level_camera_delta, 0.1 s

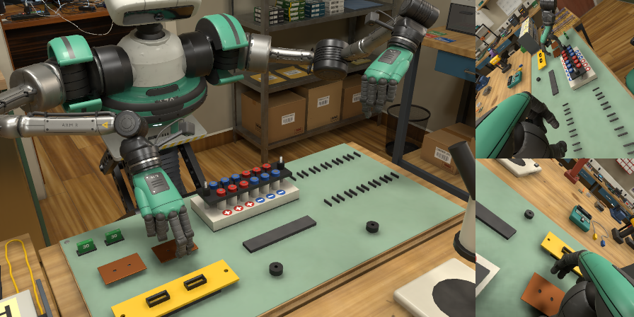R -134 550 689, 0 100 1, 52 0 -85, 66, tips 15 6 124, 24 87 126, 7 87 125, -10 40 66, -21 39 60. L 290 412 950, 1 100 0, 75 -1 66, 11, tips 15 -29 124, 16 -65 126, 6 -43 74, -10 -40 66, -22 -39 60. Base. Camera 1475, -1 49 87, 100 3 0

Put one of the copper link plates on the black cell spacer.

R500509500500500500501t500500500i500500500m500500500r500500500l500500500 L500500500500500500501t500500500i500501500m500500500r500500500l500500500 B500500500
